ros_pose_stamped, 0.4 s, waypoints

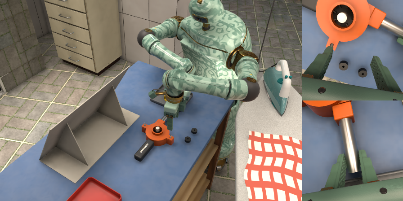R 561 177 839, 53 18 -83, 33 -94 0, 24. L 636 279 909, -1 0 -100, -85 -52 1, 68. Base. Camera 1200 868 1722, -46 -60 -66, -79 61 0
right_pose: {position: {x: 0.5611, y: 0.1768, z: 0.8394}, orientation: {x: -0.942, y: -0.162, z: -0.290, w: 0.048}}
right_gripper: {position: 0.0236}
left_pose: {position: {x: 0.6360, y: 0.2787, z: 0.9086}, orientation: {x: 0.873, y: -0.489, z: -0.007, w: 0.002}}
left_gripper: {position: 0.0680}
base: {forward: 0.0000, left: 0.0000, turn_left: 0.000}

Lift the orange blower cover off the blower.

right_pose: {position: {x: 0.5613, y: 0.1766, z: 0.8396}, orientation: {x: -0.942, y: -0.159, z: -0.291, w: 0.047}}
right_gripper: {position: 0.0000}
left_pose: {position: {x: 0.6899, y: 0.2494, z: 0.9083}, orientation: {x: 0.819, y: -0.573, z: -0.002, w: -0.002}}
left_gripper: {position: 0.0740}
base: {forward: 0.0000, left: 0.0001, turn_left: 0.000}
